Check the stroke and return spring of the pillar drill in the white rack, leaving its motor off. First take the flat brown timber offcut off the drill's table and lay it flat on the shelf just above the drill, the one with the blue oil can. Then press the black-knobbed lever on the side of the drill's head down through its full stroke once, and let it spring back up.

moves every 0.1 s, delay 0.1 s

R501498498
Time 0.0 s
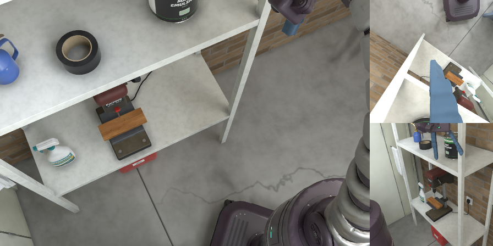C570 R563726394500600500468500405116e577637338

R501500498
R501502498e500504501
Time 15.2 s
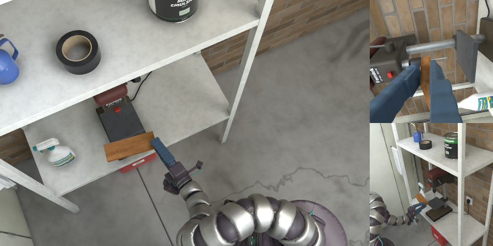C570 R467886369443506582504600495018e503835269

R518448478501514502500
R518450478501513502500
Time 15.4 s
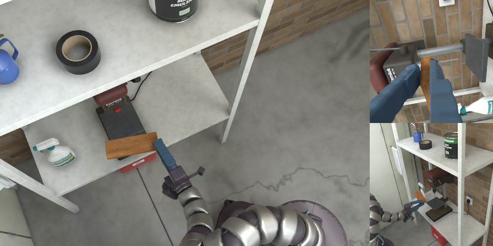C570 R471874364451507587503600494018e503825257

R519448479501513502500
R519447480501512502500
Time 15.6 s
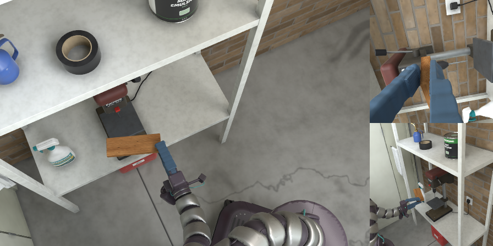C570 R474864359460507591503600494018e504813250

R519448481501512501500
R519447483502511501500
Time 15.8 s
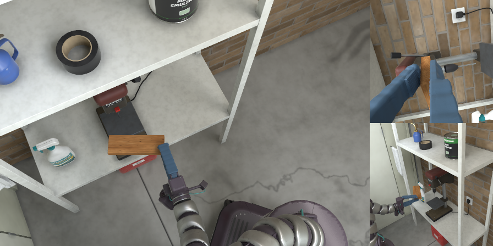C570 R478853354468507595502600493018e506799246

R520446485502511501500e516449498
R521446487502510501500
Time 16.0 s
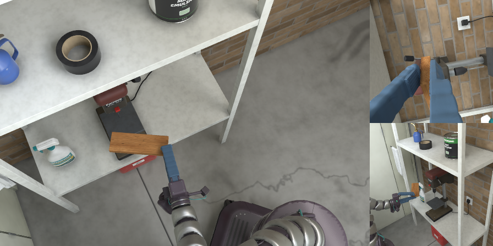C570 R482842350476508597502600493018e509785246

R521445488502509501500
R522446491503508501500
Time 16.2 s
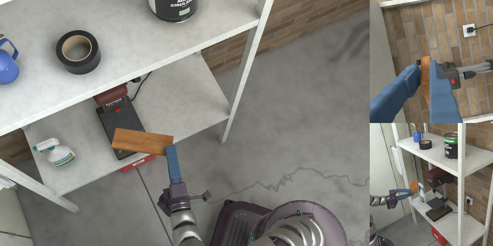C570 R486831347483508598501600493018e514773246

R522445493503508502500e524462506
R522444495503507501500e527464506
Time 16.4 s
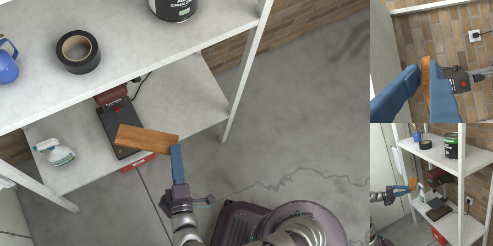C570 R490820344489508599501600493018e520762248

R522445498503505501500e530466508
R523444502504503501500e533468509
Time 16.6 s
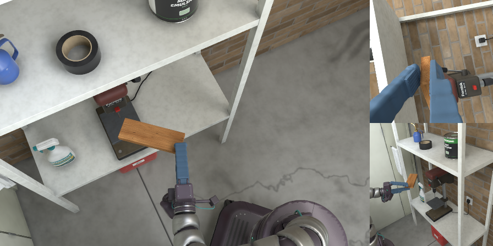C570 R495808343494507600500600493018e527753250

R523445505e536471509
R523446507e538474510
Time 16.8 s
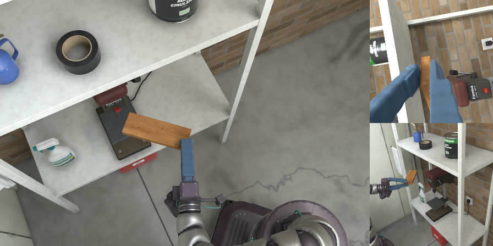C570 R499797343495506600500600494018e536744252

R523446510504500501500e541476511
R523447512504499502500e542479510
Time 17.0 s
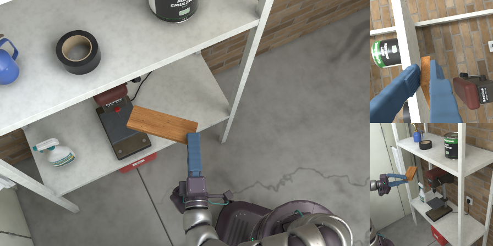C570 R504785344496506600501600494018e546737255

R523447513503499502500e543481510
R521448516503500501500
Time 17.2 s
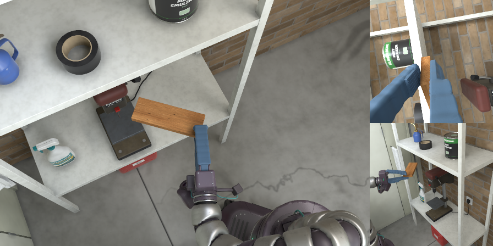C570 R509774347494504600500600496018e556732257

R517452521503500501500
R508461530504501501500
